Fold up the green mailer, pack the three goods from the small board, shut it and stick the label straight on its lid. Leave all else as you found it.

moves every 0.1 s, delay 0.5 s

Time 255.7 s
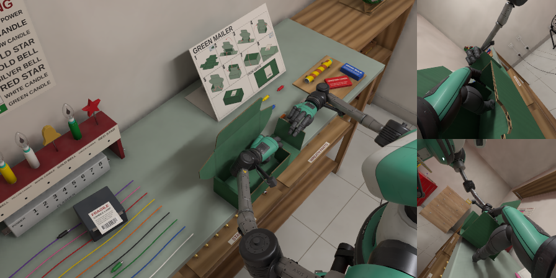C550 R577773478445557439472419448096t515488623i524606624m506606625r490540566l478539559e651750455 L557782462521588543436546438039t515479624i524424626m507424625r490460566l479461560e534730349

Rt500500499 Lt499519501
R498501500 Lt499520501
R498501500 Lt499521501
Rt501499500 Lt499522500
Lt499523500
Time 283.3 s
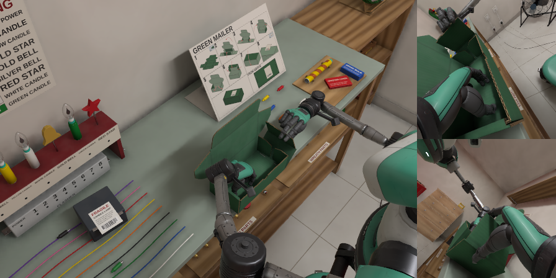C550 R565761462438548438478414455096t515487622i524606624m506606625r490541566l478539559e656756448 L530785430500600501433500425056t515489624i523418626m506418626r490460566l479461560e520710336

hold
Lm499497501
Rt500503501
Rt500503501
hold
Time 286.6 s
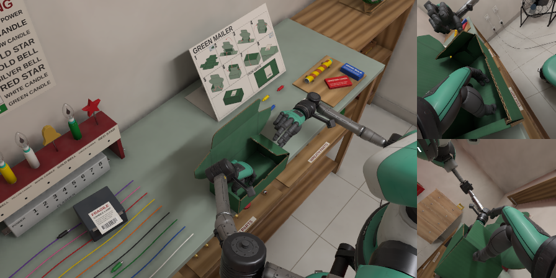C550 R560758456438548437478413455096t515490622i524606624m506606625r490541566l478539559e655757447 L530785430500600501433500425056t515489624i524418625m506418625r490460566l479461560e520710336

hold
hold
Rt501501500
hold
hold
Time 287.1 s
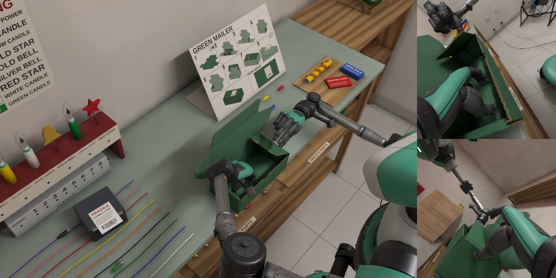C550 R560758456438548437478413455096t515491623i524606624m506606625r490541566l478539559e655757447 L530785430499600501433500425056t515489624i524418625m506418625r490460566l479461560e520710336

hold
Lm501498502
Rt500501500 Lt499496500
Li500499501
hold
hold
Lt498496499m500498501
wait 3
Li499498500
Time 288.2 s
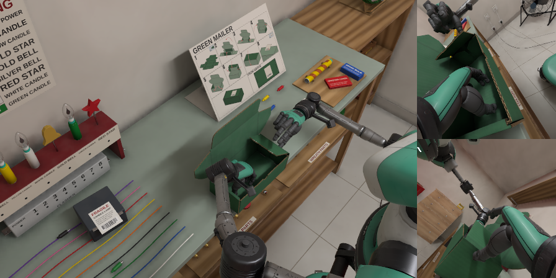C550 R560758456438548437478413455096t516491623i524606624m506606625r490541566l478539559e655757447 L530785430499600500433500425056t515489625i524418626m506418626r490460566l479461560e520710336

Rt500508503i500494501m500496500
R498502502t499507502i500488501m500490500
R498503502t499506501i500486500m500487500
R498504502t500501500i500488500m500487500
R498505502t500501500i500499500m500493500
R498505502t500514501i500496501m500496500r500500499l501500499
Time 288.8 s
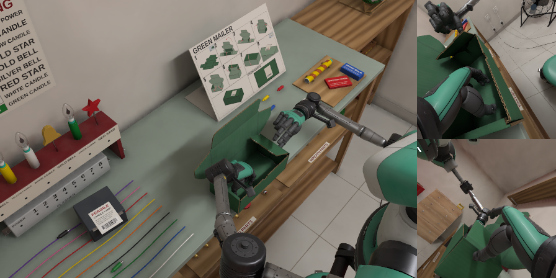C550 R560758456438548437478413455096t516491623i524604625m506605625r490541566l478539559e655757447 L530785430500600501433501425056t515489624i524418626m506418625r490460566l479461560e520710336

R498505502t500518501i500495500m500496500r500500497l501501498 Lt498495501
R498504502502500498500t500513501i500495500m500498500
R497504501504501496500t500511500i500496500m500497500r500500497l500500498
R497504500505501495500t500512500i500495500m500496500r500500498l500500498 Li499498500
R497504499506501495500t500509500i500496500r500501498
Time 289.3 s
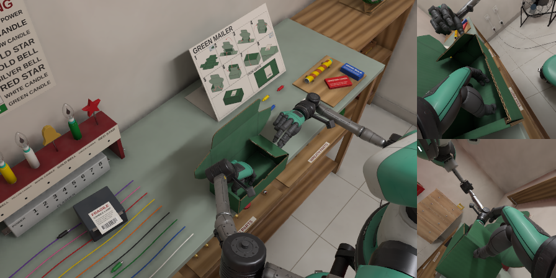C550 R560759456438548437478413455080t515495624i524590625m506590625r490541566l478539559e655757447 L530785430500600501433500425056t515489624i524418625m506417625r490460566l479461560e520710336

R495504499509501492500t500504500i500499500m500499500
R494505498512502490500t500499499i500504500r500500502l500499504
R494505498514503488500e512484512 Lm501497501
R495505498514503488500 Lt499496499
R495504498514503488500r499500502 Lt499496499i500498500
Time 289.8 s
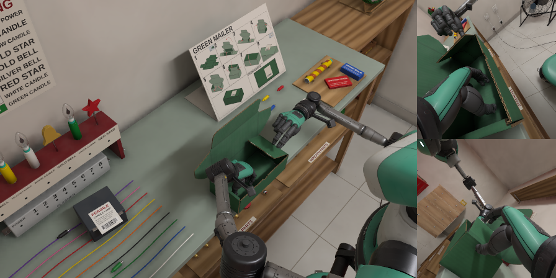C550 R560761457440555441473417450061t515508625i523583626m506585625r490540562l479540556e656756448 L530785430499600500433499425056t515489625i524418625m506418625r490460566l479461560e520710336

R495504498514503488500 Lm501498501
R494504498514503488500
R494503498514503488500
R494503498514502488500 Li499499500
R494503497514502488500
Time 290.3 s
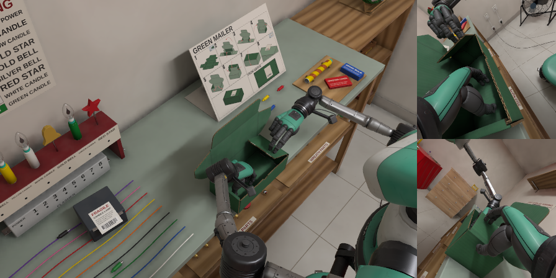C550 R558763456451576458457437435062t515508624i524585626m506585625r491541564l479539560e660750453 L530785430499600500433499425056t515488625i524417625m506417625r490460566l479461560e520710336

R494504497514503488500
R495504498513503489500i500499499 Lm501499501
R497503500508502493500 Li499499501
hold
Lt498496501
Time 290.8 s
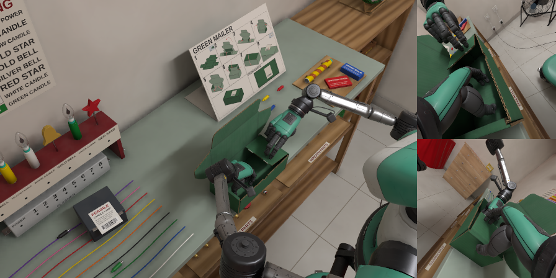C550 R557765454469594484443468424063t515508624i523586626m506585625r490541565l479539560e661740460 L529785430499600500433500425056t515489624i524417625m506417625r490460566l479461560e520710336

Rt500501500
Rt500501501i501500501
Lm501499501
R498502502t500502501 Lm500499501
R497503503
Rt500501500m500499500
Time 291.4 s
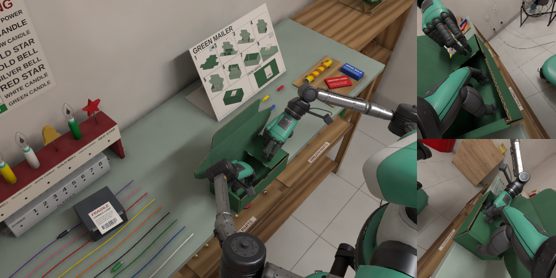C550 R556766454479598497438484423063t515507624i524585625m506585625r490541565l479539560e659737462 L530785430500600501433500425056t515489624i524418625m507417625r490460566l479461560e520710336

R497502502t500505500i499496500m500497500r500500499l500501499
Rt501511499i499493500m500494499r500500497l501500497 Lt499496499
Rt501514499i499492500m500493499
Rt500509499i499496500m500497500r500500497l501501497
Rt500509499i500495499m500496500r500500497l501501497
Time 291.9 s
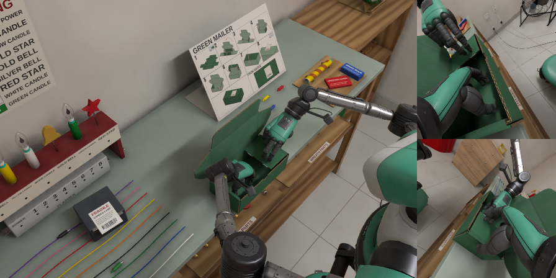C550 R556767454479598496438484423062t515508625i525586626m506585625r490541565l479539560e659737462 L530785430499600500433500425056t515489625i523418625m507418625r490460566l479461560e520710336

Rt500507499
Rr500501497l500500498 Li500498500
R498504502502500498500t501519497i499493499m500494499l500501498
R499508503503500497500t502532493i499487498m500488497
R499510503504501496500t502536490i499485497m500487496r500501498l500501498
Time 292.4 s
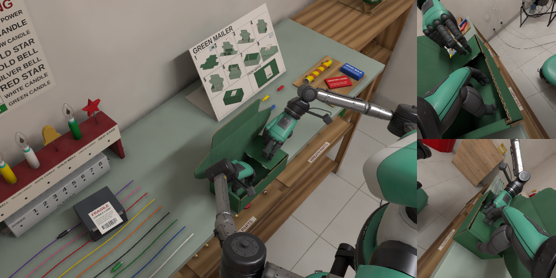C550 R556767455479598496438484423051t516513625i523579626m506578624r490541562l479539557e659737462 L530785430500600501433500425056t515489624i523418625m507418625r490460566l479461560e520710336

R499511502504501496500t503536488i499486497m500488496r500501498
R498511501t503534489i499486497m500489498l500501498 Lt500494501
R498510500499499500500i499487497m500492499r500501498 Lm500497502
R498510500
R498511500497499501500i499493498
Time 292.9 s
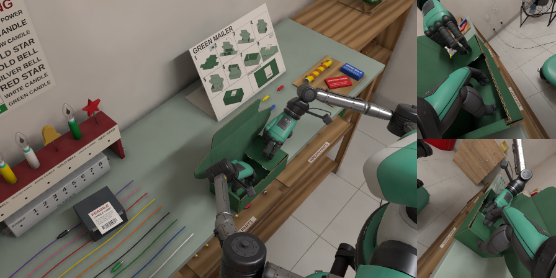C550 R557768456481598500437488423034t516520624i523570624m506568623r490542559l479541553e658737462 L530785430499600501433500425056t515490624i523418625m507418625r490460566l479461560e520710336

R497512500497499501500t502522493i500496499m500498499 Lt500493500i501497501
R497512500496499502500t502517495i500498500m499500500
R498513501495499503500t502512497i500501500m500502501 Li501496501m499497501
R499515503494499504500t501506499i500503501m500505502 Lm499497501
R500516505493498504500t501501500i500504501m501506502e504505496 Lt501494500
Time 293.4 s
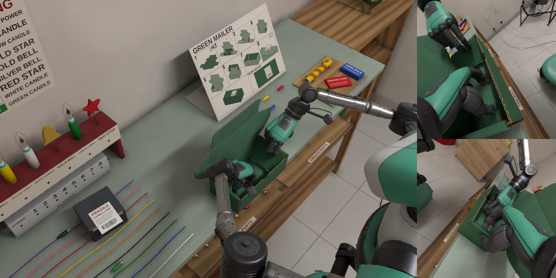C550 R558770458483598503437491423012t515532621i522559622m506558621r490543556l478542551e659736462 L530785430499600500433499425056t515489625i523419625m506418625r490460566l479461560e520710336

R500514506493498505500t500498501
R500512505494499504500t500503500i500494500m500496500 Li501498500
R500511503495500503500t500507499i500491499m500492499
R499510503496499502500t501515496i499489498m500491498 Lt501496499
R500512503497499502500t501512497i499492498m500494499 Lt501497499m499500500
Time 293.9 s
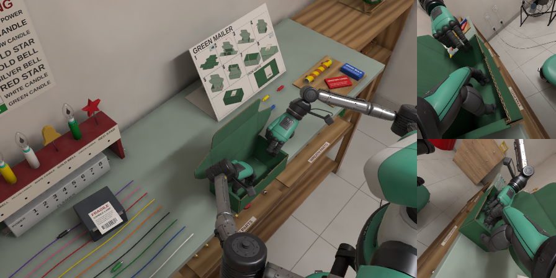C550 R559772459478598497438483423013t516533622i523562623m506561622r490543556l478542551e661737461 L530785430499600501433500425056t515488625i524417626m506417626r490460566l479461560e520710336

R500515503497499502500t501507498i499494498m500496499 Li500499499
R499517502497500501500t500503500i500495499m499497500
R499517502498500500500t500499500i500496499m500498500 Li500499500m500501501
Rr500500501 Li501500500
Rt500499500i500496499 Lt501496501i501500501
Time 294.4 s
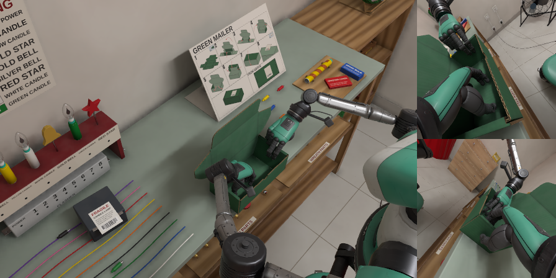C550 R559775459471595486442471424015t516534622i523565625m507563624r490543556l478542551e662740459 L529785430499600501433500425056t515487624i524417626m506416626r490460566l479461560e520710336

Rm500498499r500499502l501499501
Rt500502500m499497499
R500512502t500511497i499492498m499493497r500499503l501499502 Lt501497501m500501501
R500508503501500495500t502522492i498486496m499487495
R501505503503500494500t503529487i497481494m499483493r500500502l500500501
